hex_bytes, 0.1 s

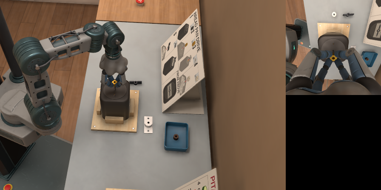R -84 1150 933, 0 100 0, 70 0 -72, 16, tips 0 -17 157, 18 0 157, 0 18 157, -18 0 157. Base. Camera 1360, 2 80 60, 100 -3 0

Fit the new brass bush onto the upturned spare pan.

7F67F881C800800800FDF800800800800800800800800800800800800800800800
